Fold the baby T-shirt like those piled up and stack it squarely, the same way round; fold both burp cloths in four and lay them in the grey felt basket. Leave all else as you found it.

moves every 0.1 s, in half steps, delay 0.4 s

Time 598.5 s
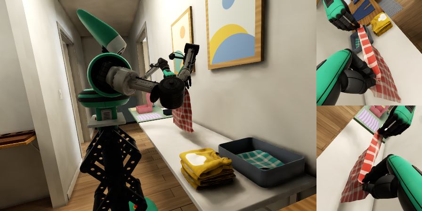C510 R535516476500600501476499597000t516541625i522552626m505549626r487547621l472549609e512515393 L517516534500600500462500593000t515459625i521447626m505451627r487453622l472451609e445506592

R553506518 L551506517
R555508518 L553510518
R553510518 L553512518
R549512516 L551512517
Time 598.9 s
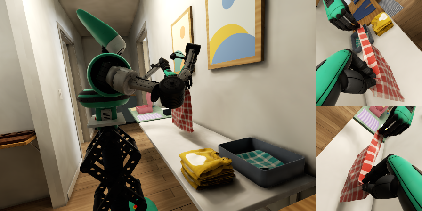C510 R538516477500600500476500597000t516541625i522552626m505549626r487547621l472549609e513515394 L519516534500600500462500593000t515459625i521447626m505451627r487453622l472451609e447506591

R549514516 L549514516
R551520517 L551520517e527492482
R553526518 L553526518
R546532515 L546532515501498498500
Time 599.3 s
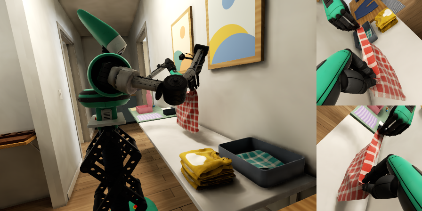C510 R550518481500600500475500597000t516541625i522552626m505549626r487547621l472549609e516513402 L531519538499600500462500593000t515459625i521447626m505451627r487453622l472451609e454506587

R532536511 L532538511
R511544504 L511544504
R492550497 L492548497
R482552492 L481552494
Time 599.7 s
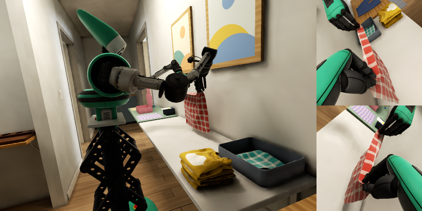C510 R561523485500600500475500597000t516541625i522552626m505549626r487547621l472549609e519511409 L542523542499600500463500593000t515459625i521447626m505451627r487453622l472451609e461505582

R476550490 L475552492
R472548491 L472548491
R468546489 L468544489
R463542490e480522464 L462542487
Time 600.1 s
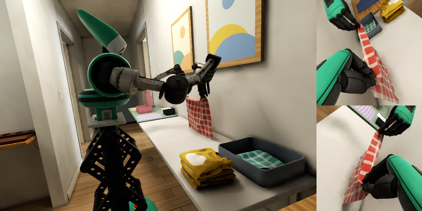C510 R564533486500600500476500597000t516541625i522552626m505549626r487547621l472549609e518515410 L546533543500600500462500592000t515459625i521447626m505451627r487453622l472451609e461508580

R460540487 L460540487
R458540486 L458540486
R458540486 L458540486
R460540487 L460540487e463508515
